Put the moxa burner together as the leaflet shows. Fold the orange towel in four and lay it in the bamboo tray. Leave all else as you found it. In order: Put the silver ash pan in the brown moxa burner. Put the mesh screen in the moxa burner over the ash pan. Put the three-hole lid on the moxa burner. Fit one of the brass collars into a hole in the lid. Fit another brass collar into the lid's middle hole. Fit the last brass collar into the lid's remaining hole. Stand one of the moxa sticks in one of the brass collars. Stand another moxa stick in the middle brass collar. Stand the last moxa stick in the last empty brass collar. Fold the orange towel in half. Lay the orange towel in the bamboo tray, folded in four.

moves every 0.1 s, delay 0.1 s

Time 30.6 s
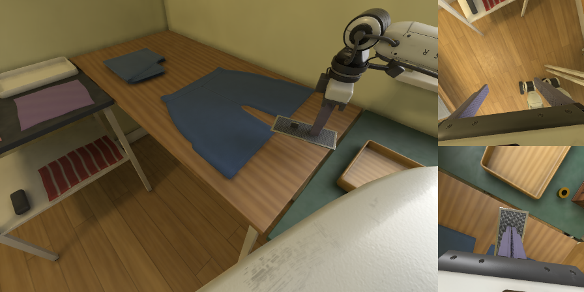C548 R567596353501600500457500410003e619534300 L393570264500600500586500550128e373523195 E470548

R446497502500497501500e472498534
R447497502500496500500e469496532 Le500498498
R447498502500496500500e465496531
R446498501500497501500
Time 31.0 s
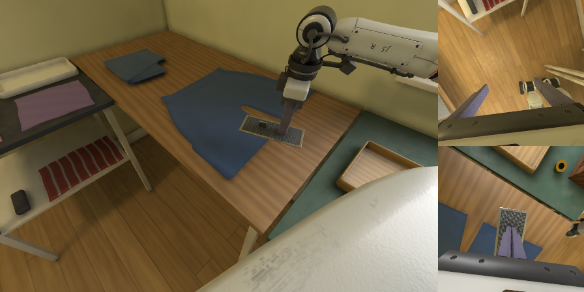C548 R543596353501600500461500408003e606534315 L393571264500600500586500550128e373523195 E470548

R446498501500497501500
R446499502501497501500
R446501502501497501500
R448502501500497501500
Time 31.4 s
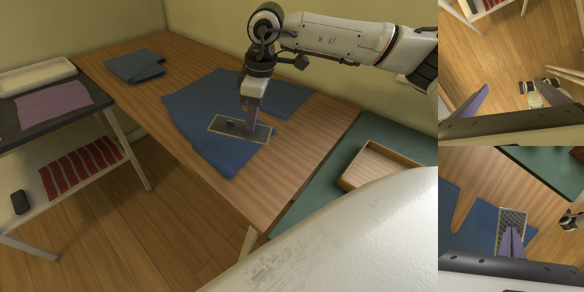C548 R519595354500600500466500406003e588533327 L393570264500600500586500550128e373523195 E470548

R454502501500497500500
R464502501
R481502501501499501500
hold
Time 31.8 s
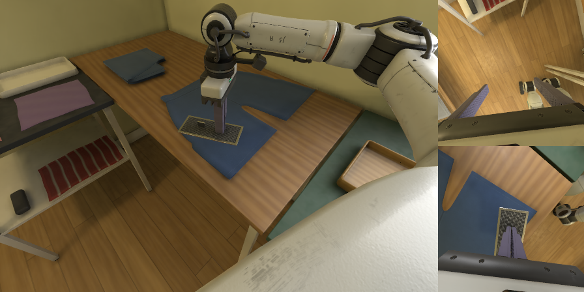C548 R499596354501600499469500405003e570533333 L393570264500600500586500550128e373523195 E470548

hold
hold
B499500499
B494500495
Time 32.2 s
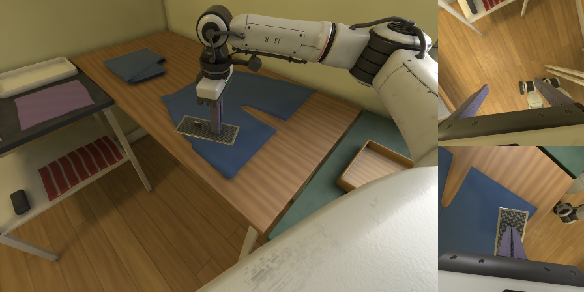C548 R497596354500600500470500405003e569533333 L393570264500600500586500550128e373523195 E470548

B484500488
R500499499 B473500480
B463501473
R501499499 B454502467
